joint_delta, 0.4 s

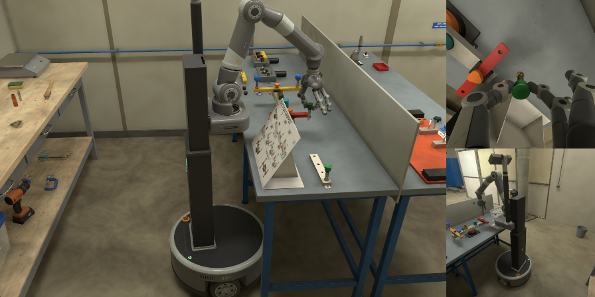R joints -9 12 -5 119 -16 57 41, 506 30 213, 2 -3 -100, 63 -77 3, 22, tips 0 -24 175, 30 96 176, 0 22 177, -30 105 172. Torso joints 807. Base. Camera -217 -1758 1078, 12 85 -51, 99 -15 -1

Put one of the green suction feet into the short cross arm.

R439517531455488534587485t500522491i500500500m500465483r500503497 B500500500
